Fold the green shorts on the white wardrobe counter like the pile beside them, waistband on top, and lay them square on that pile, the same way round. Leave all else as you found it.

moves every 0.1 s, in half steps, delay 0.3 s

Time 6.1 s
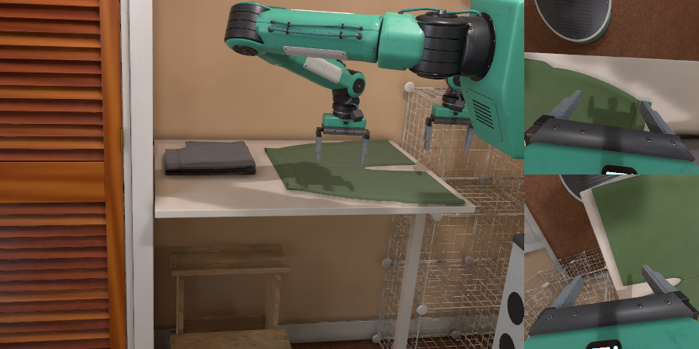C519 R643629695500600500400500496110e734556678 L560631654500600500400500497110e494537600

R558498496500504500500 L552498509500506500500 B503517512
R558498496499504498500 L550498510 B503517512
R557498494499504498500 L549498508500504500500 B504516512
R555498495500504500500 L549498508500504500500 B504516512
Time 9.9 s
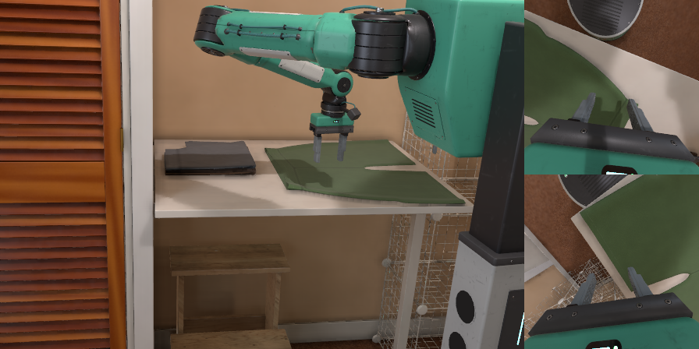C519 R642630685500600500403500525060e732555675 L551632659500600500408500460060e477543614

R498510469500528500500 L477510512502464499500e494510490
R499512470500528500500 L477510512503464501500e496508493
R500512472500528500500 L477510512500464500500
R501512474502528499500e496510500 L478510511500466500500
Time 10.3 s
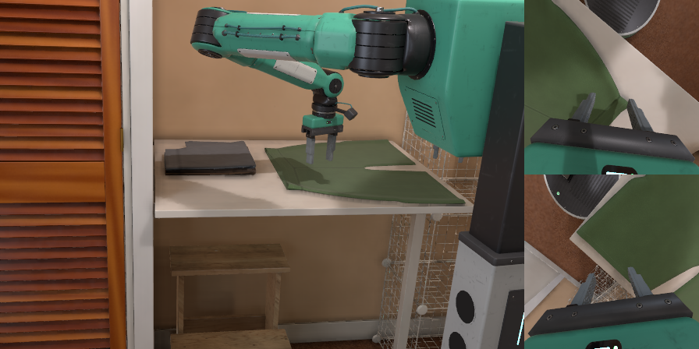C519 R641633678500600500411500545060e732557674 L546634662500600499422500437060e475544612

R499514475502530499500e494510501 L480512510500466500500
R501514474500530500500 L480512510500464500500
R503514473500528500500 L480512510501466502500
R503516477500526500500 L480514510503468501500
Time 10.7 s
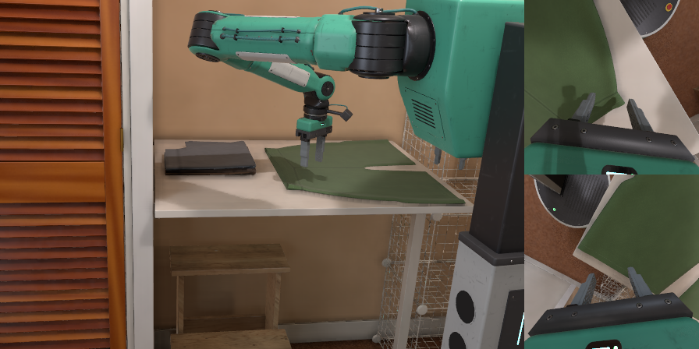C519 R641636673500600500423500564060e731560674 L541637665500600500442500419060e474545610

R503520477500526500500 L482518509502470499500
R501522478501526502500 L482522509500472500500
R501524478500526500500 L482524509500472500500
R502526480500526500500 L484524507500472500500
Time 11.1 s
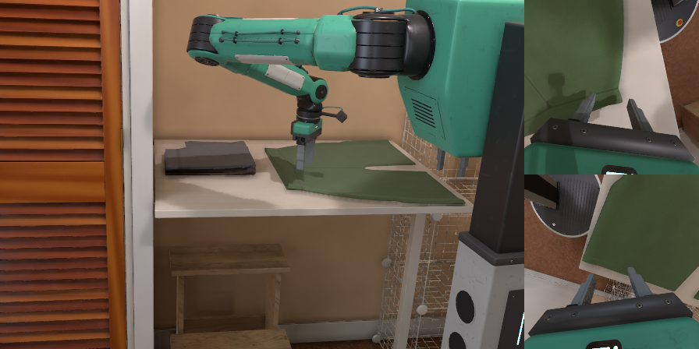C519 R641640668500600500438500579060e731564673 L536640668500600500465500406060e474548609

R503528482500524500500 L486524508501474502500e507512508
R502524485500520500500 L490524506501478502500e504506507
R502520487500518500500e498514497 L490520503500482500500
R502518487500514500500e499508498 L492516502500484500500
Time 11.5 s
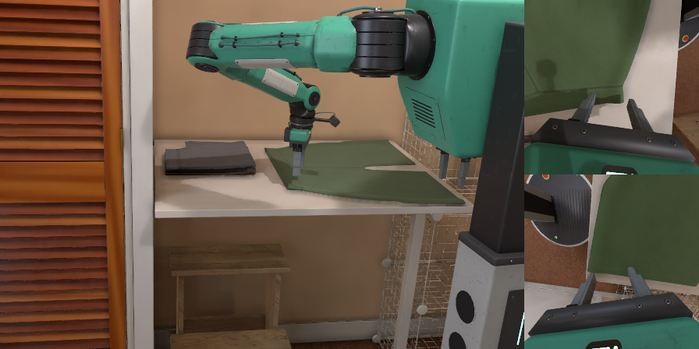C519 R641645664500600500455500589060e731569671 L532646670500600500485500401060e474551609

R501514490501512502500 L494514501502488499500
R501510495501508502500 L496510500502490499500
R502506496500506500500 L497504499500494500500
hold
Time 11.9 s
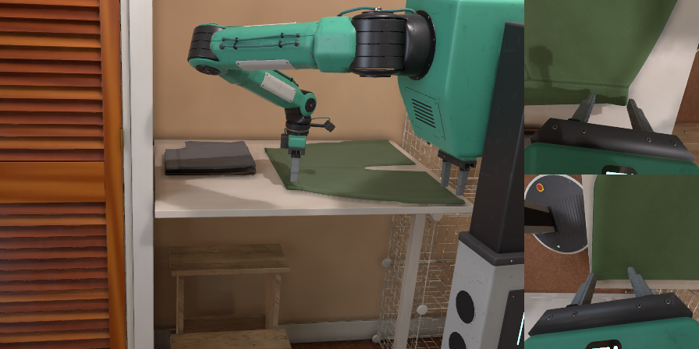C519 R641650661500600500466500594060e731572670 L531650671500600500499500400060e475553609

R501500497
hold
hold
hold
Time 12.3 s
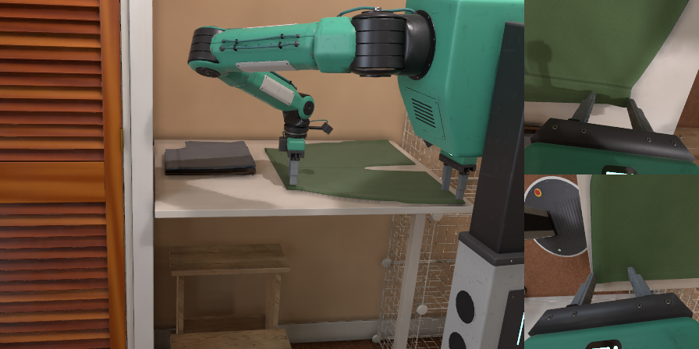C519 R642651661500600500470500595060e731573669 L530651671500600500502500400060e475553609

hold
R501498497 L501498497
hold
R501498497
L501498497
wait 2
R500504500 L500504500
R501510502 L501510502
R499512503 L501510502
R499510503 L499508503
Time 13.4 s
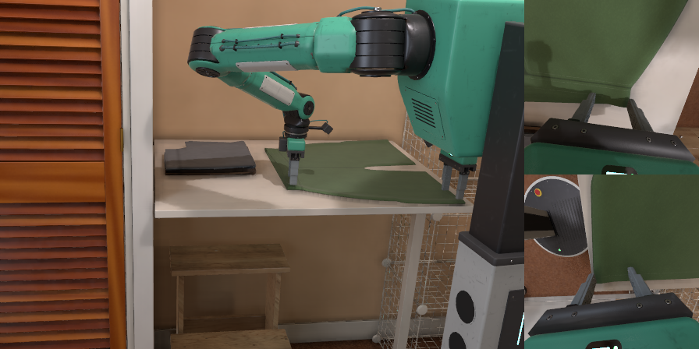C519 R642652661500600500470500595060e731573669 L530652671500600500502500400060e475553609

R500506500 L499506503
R502504499 L500506500
R502504499 L501504497
R502504499 L501504497
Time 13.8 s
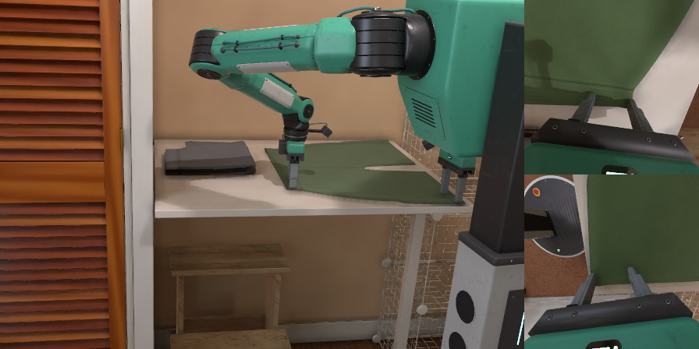C519 R641654661500600500470500595060e731574669 L530654672500600500502500400060e476555610

R501504497 L501504497
R501504497 L502504499
R501504497 L502504499
R501504497 L501504497
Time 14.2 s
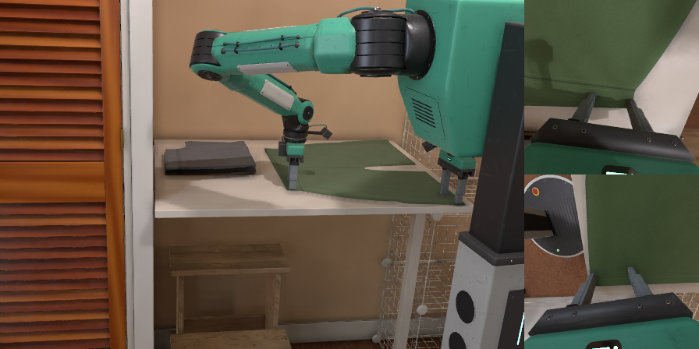C519 R642655661500600500470500595060e731575669 L530655672500600500502500400060e476555610

hold
hold
R501504497 L501504497
hold
hold
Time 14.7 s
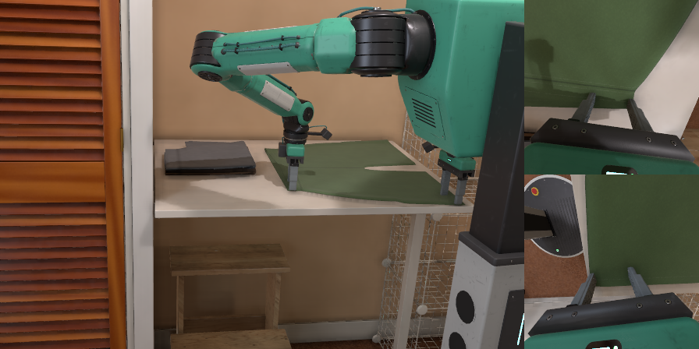C519 R641655661500600500470500595060e731575669 L530656672500600500502500400060e476556610

R501504497500500500493 L501504497500498500493
hold
L501504497500500500493
R502504499500500500493
L501504497498500501493
R501504497500500500493
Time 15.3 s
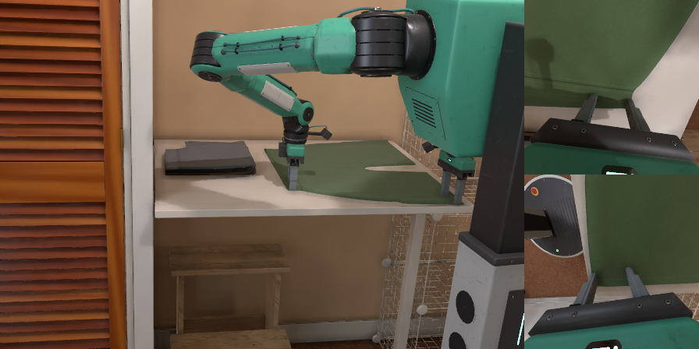C519 R641655661500600500470500595053e731575669 L530656672500600500503500400047e476556610

L498504497500500500493
R501504497499500498493
L498504497500500500493
R502504499500500500493
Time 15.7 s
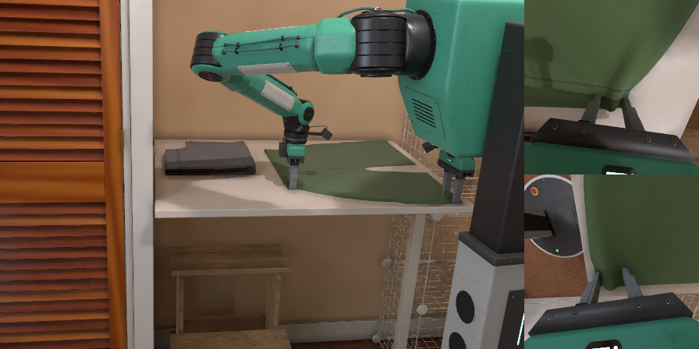C519 R641655662500600500470500595040e731575669 L530656672500600500503500400033e476556610

L498504497498500501493
R502504496498500501493
L498506497500500500493
R503504498499500498493
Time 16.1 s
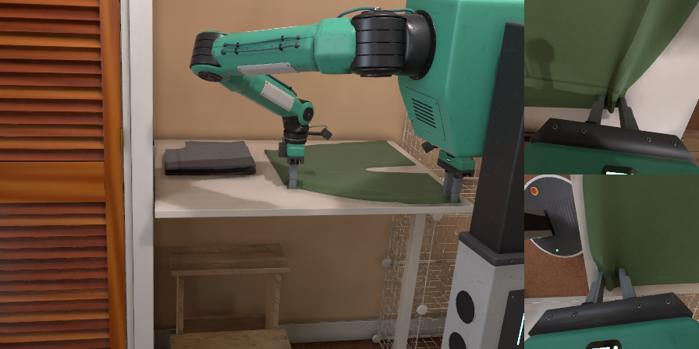C519 R641655662500600500470500595021e730575669 L530656672500600500503500400020e476556610

L498504497498500501494
R502504496500502500494
L498506497498500501497
R502504496499500498496 L498504497
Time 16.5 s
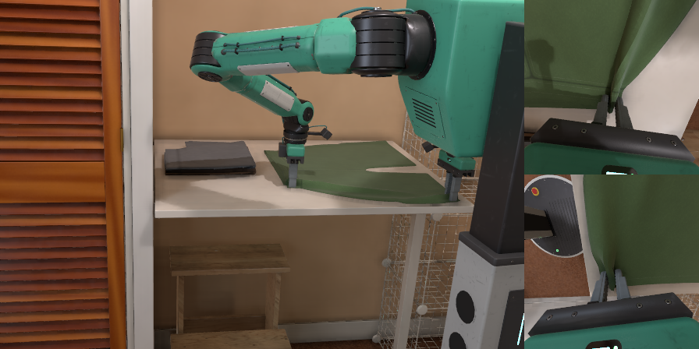C519 R641655662500600500469500595015e730575669 L530656672500600500502500400009e476556610

hold
hold
L498504497501500502497
R502504496500500500497
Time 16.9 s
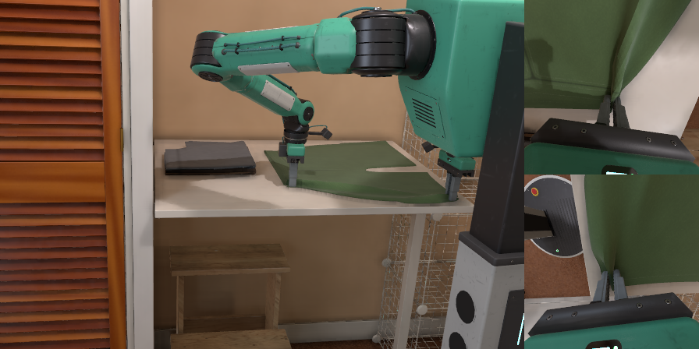C519 R641655662500600500470500595009e730575669 L530656672500600500502500400007e476556610

hold
hold
hold
R502506496499500498497
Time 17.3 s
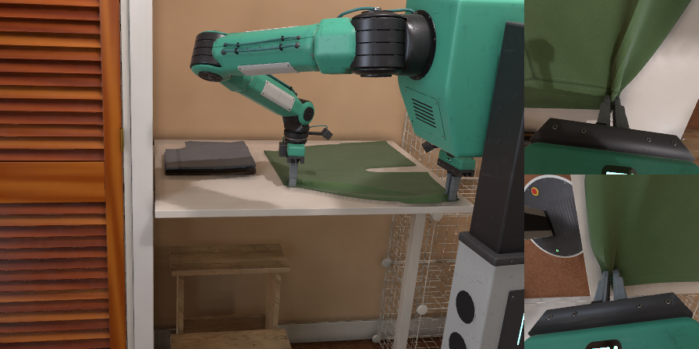C519 R641655662500600500470500595007e731575669 L530656672500600500502500400005e476556610

L498506497
R503504498
hold
R503504498500502500497 L498504497
hold
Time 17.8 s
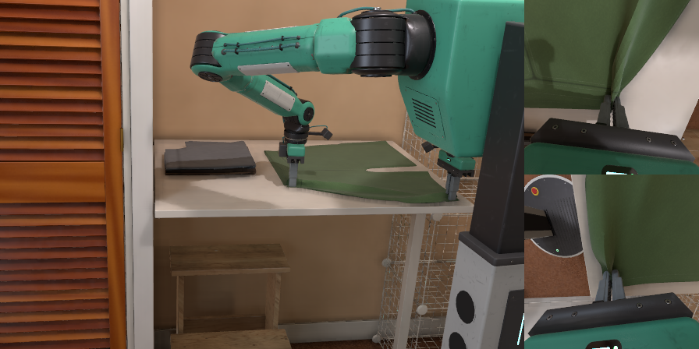C519 R641655662500600500469500595004e730575669 L530656672500600500502500400005e476556610

hold
R503506498499500498500
hold
R503504498
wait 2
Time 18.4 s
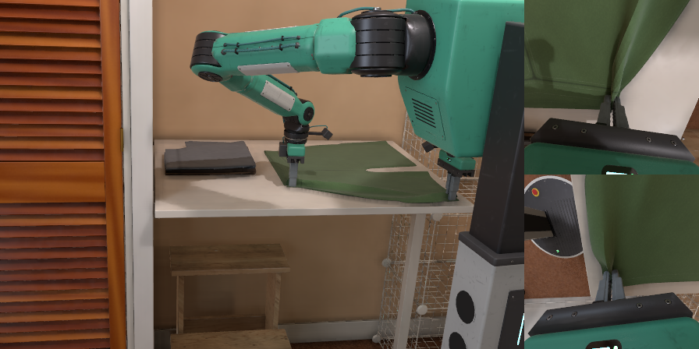C519 R641655662500600500470500595003e731575669 L530656672500600500502500400005e476556610

R502502496 L497504495
R501498495 L498502492
R502492492500498500500 L499498491
R502486492 L500496488
R501482490499496498500 L499492487
R500476488501496497500 L500490484
R499472487502496499500 L500486484
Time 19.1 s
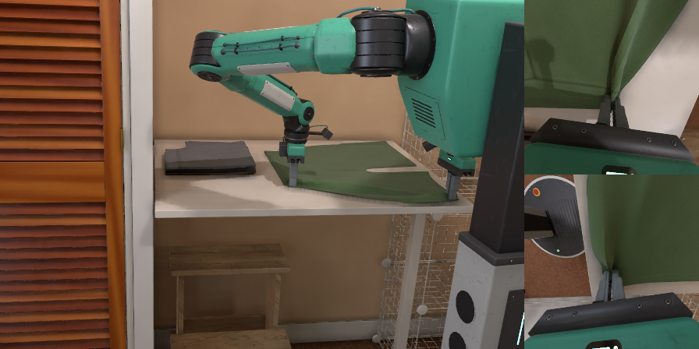C519 R641654661499600500469500595003e731574669 L530655671500600500502500400005e476556610

R499468487500496500500 L501484483
R499466487500494500500 L502482480498498501500
R499466487500494500500 L502482480
R499466487499494498500 L502482480
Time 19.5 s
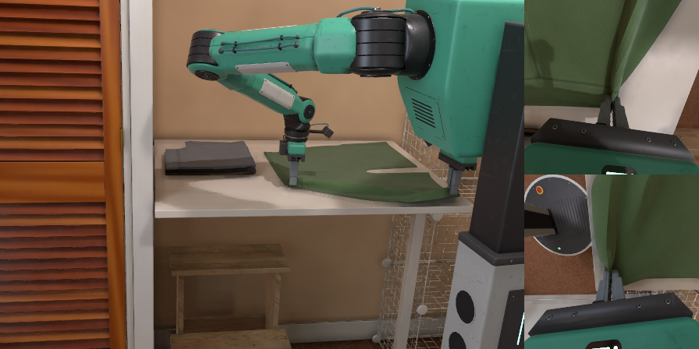C519 R641648658500600500466500594003e731573670 L530653668500600500502500400005e474554607

R499466487499494498500e495482512 L502482480
R499466487500496500500 L502482480
R499464487500496500500 L501482478
R499464487500494500500 L501482478500498500500
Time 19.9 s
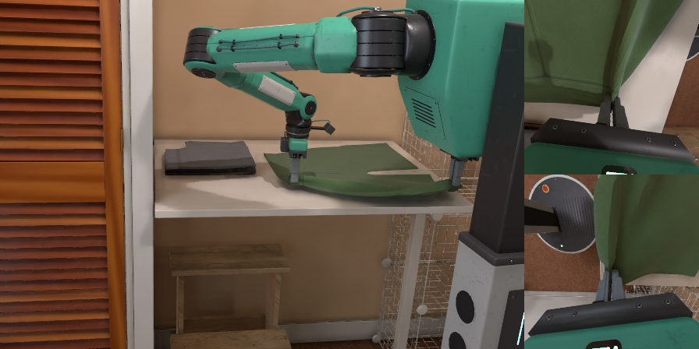C519 R640640656500600500461500592003e731570671 L531648664499600500503500400005e472553605

R501464486500494500500 L503482477
R499464487500496500500 L503482477
R499464487500496500500 L502482476500498500500e494488490
R500464488500494500500 L502482476
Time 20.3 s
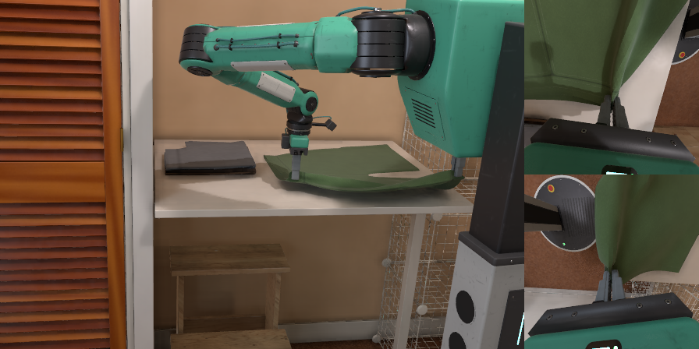C519 R640633654500600500458500591003e731567672 L531645660500600500504500400005e470551601

R500462488500494500500 L500482477
R500462488500494500500 L501484474
R499464487499494498500 L502484476500498500500
R500468488e491478512 L501484478
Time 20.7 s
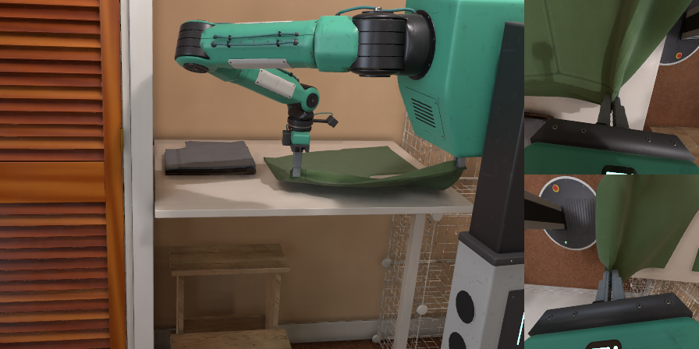C519 R640625651500600500455500589003e730564674 L531642655500600500505500400005e468549598

R501472490500496500500e493480509 L499486479
R502476492 L501488483498498501500
R501480495500498500500 L501490486
R501486495500498500500 L501492490
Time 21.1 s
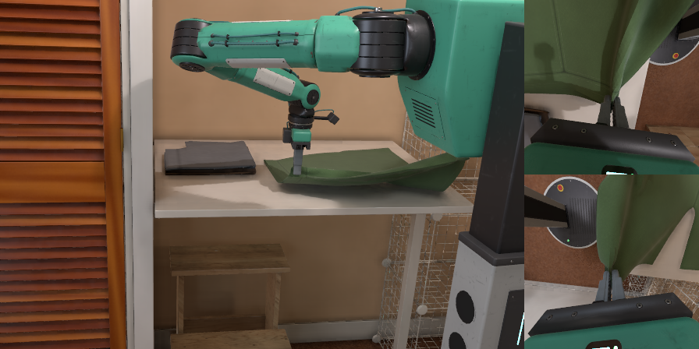C519 R640618649500600500452500588003e729560676 L531638650500600500506500400005e466548594

R501490495 L499496491500500500500
hold
L501498497
hold
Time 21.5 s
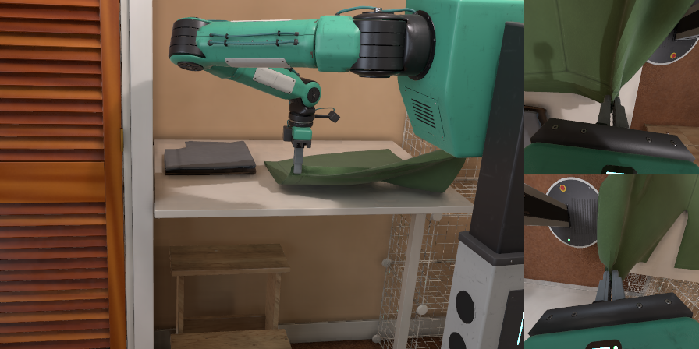C519 R640615648500600500451500587003e728559676 L531637648500600499506499400005e466547593

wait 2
L501498497
hold
B507500500
B519500500
B532500500
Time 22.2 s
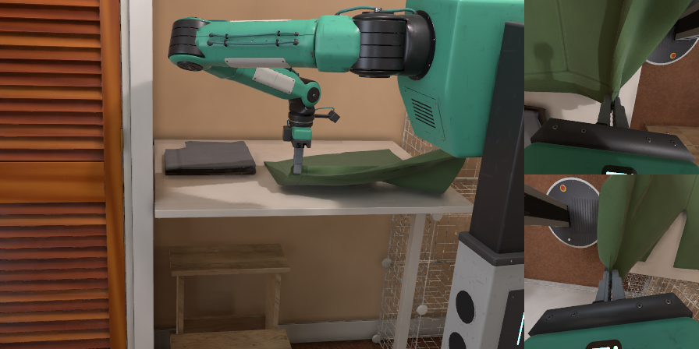C519 R640615648500600500451500587003e728559676 L531637648500600499506499400005e466547592

B540500500
R499500505 B543500500
B539500500
B529500500
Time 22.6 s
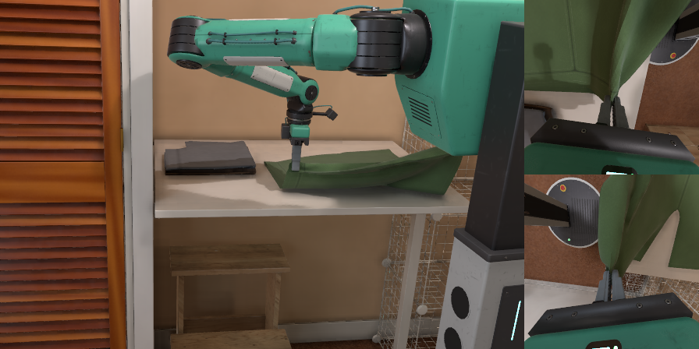C519 R636615660500600500451500587003e725559688 L528637660500600499506499400005e463547604

B516500500
hold
hold
hold
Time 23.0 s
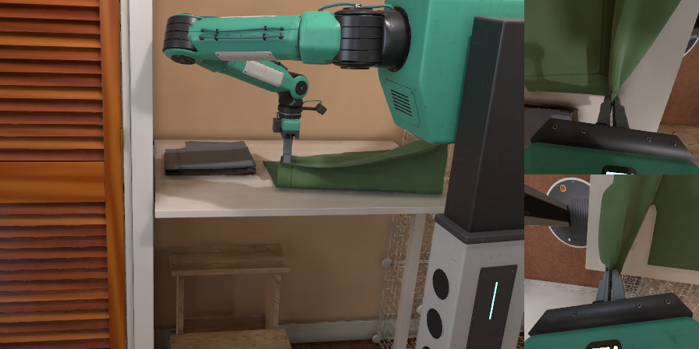C519 R633616673500600499451501587003e721559700 L524638673500600499506499400005e459547616

hold
hold
hold
R502494499 L501496497
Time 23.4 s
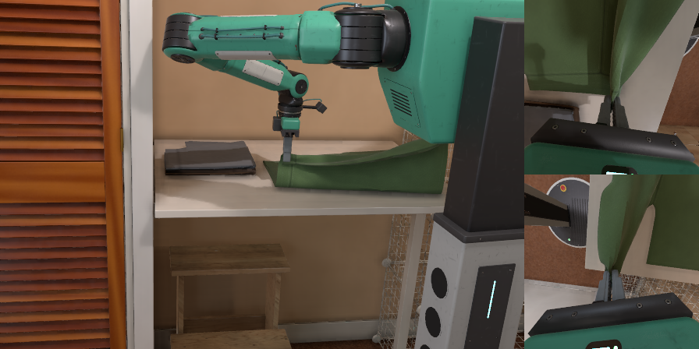C519 R633615672500600500451500587003e721559700 L524637672500600500506500400005e459547616

R500490504500500500500 L501494497498500501500
R498486513497502499500 L500492500497498499500
R499486522495502499500 L500492504495498499500
R497484527495504499500 L500492507495498499500
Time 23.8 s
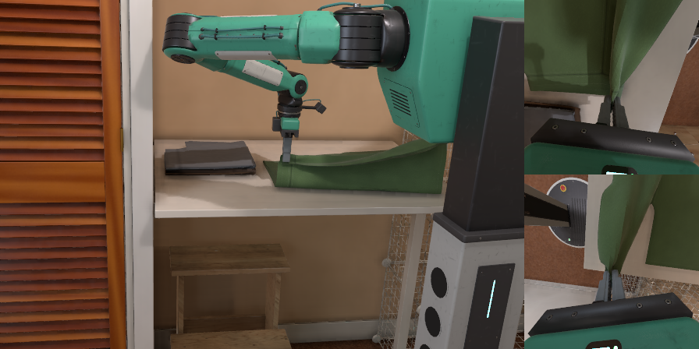C519 R633614673500600500451500587003e722559700 L524637673500600499506499400005e459547617

R496482533495504499500 L501492506493498500500
R496478540495504499500 L500490507491496501500
R494478545492504498500 L499490510490496499500
R493482551490506499500 L500490512490496499500
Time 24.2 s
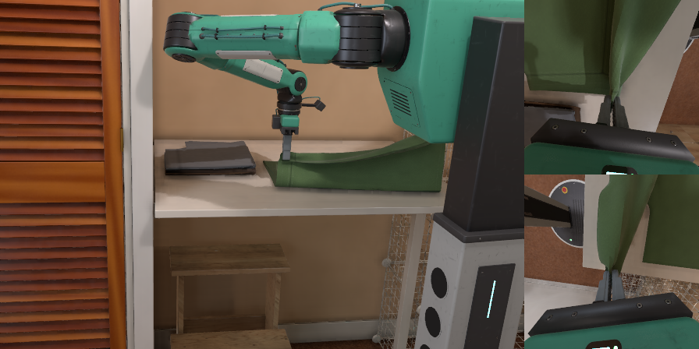C519 R632612678501600496453504588003e722556700 L524636674501600495508495400005e460547619

R491484554489508497500 L499490514488496500500
R492486556491508496500 L498490515487496498500
R491488559491506496500 L499492517487496498500
R493492558489506497500e487490510 L498494515487496498500
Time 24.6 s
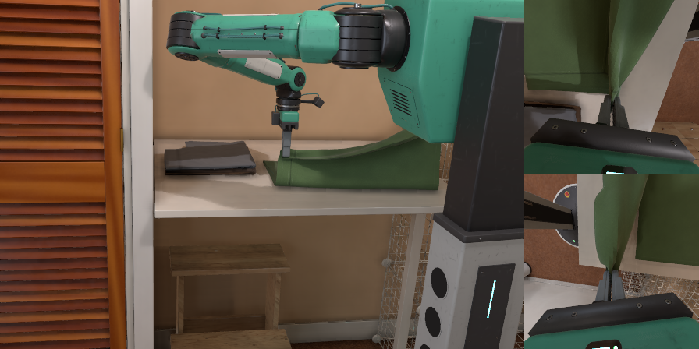C519 R630608689502599489457511590003e722554701 L524634676502599488511488401005e461546623

R492496556489506497500 L498496515487496498500
R490500557492506498500 L497498518488496500500
R491506559492506498500 L496500521490496499500
R489514560491506496500 L497502523490498499500
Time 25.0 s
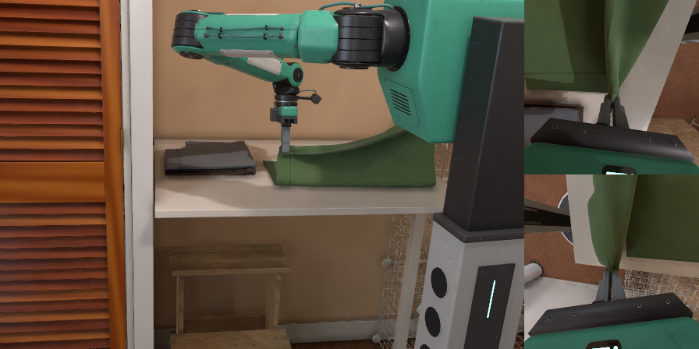C519 R628606702503598481462519591003e719552703 L523633681504598478514478403005e464546628

R489522560491506496500 L495506524491498501500
R486530559492506495500 L495508524491498501500e518502531
R488536558493506497500e455516515 L494508525493498500500
R487538557492506498500e453514514 L494508525493496500500
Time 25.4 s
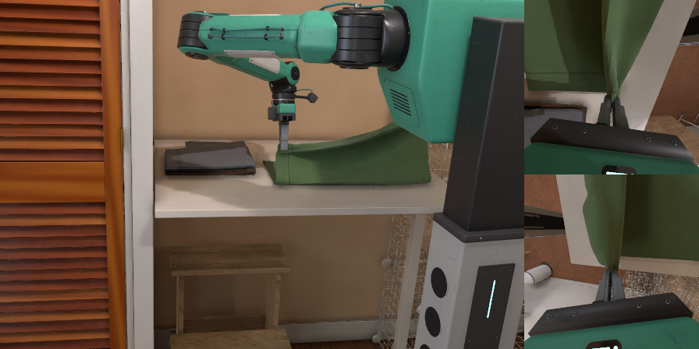C519 R625608715505596473467527590003e712554706 L522634686505595471515470406005e467548633

R489538556492506498500e450516514 L494512522491496501500
R489540553493506497500e448516515 L494514522491498501500
R488540551493504497500 L497512523493498500500
R489542548493504497500 L496512521493498500500
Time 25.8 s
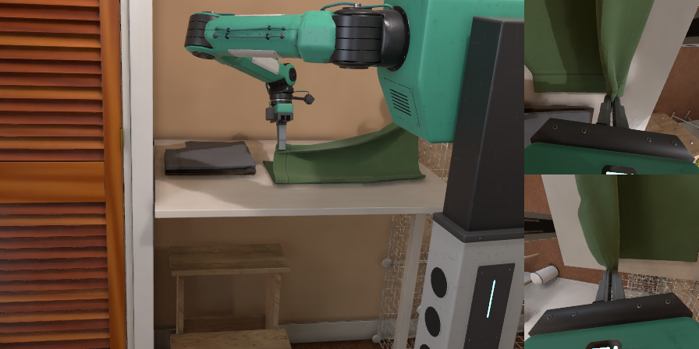C519 R622617729505594466472534590003e703557709 L521636691506593465518464408005e471548639

R490544546495504496500 L495514519
R492546545496504498500 L495516519496500500500
R492548542496502498500 L495516519496500500500
R494548536498502497500 L497516518496498500500
